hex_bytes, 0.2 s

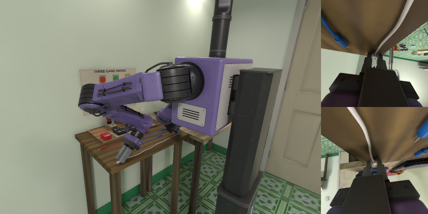R 133 480 1034, 49 70 51, -72 0 70, 18. L -175 480 715, -50 70 -51, 72 0 -70, 18. Base. Camera 498, 1 29 96, 100 -3 0

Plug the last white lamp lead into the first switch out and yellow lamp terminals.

8008008007FE7F8803FFF8028048018047FB7FCFFF800800800
